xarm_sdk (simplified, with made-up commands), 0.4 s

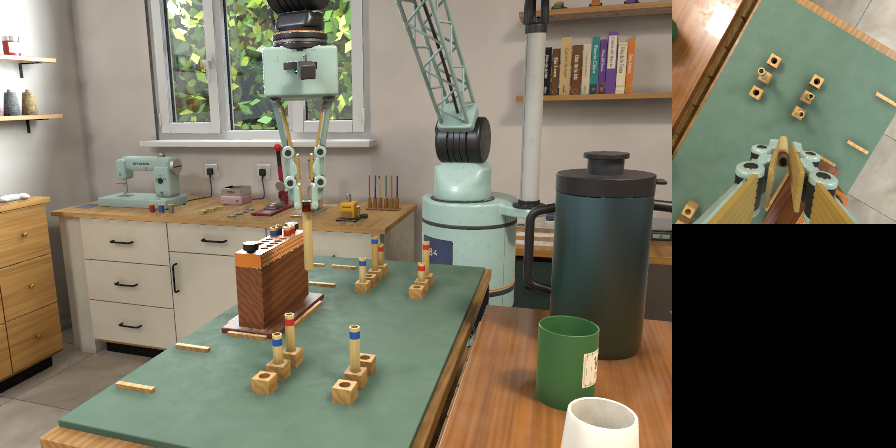R 847 422 299, 1 2 -100, 84 -53 0, 14. Base. Camera 1356 1271 453, -54 -81 -20, -83 56 -3
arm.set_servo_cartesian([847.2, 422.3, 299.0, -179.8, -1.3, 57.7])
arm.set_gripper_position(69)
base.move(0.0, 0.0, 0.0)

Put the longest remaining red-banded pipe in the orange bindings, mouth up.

arm.set_servo_cartesian([818.5, 324.1, 322.2, -179.8, -0.3, 57.6])
arm.set_gripper_position(37)
base.move(-0.1, 0.2, 0.0)
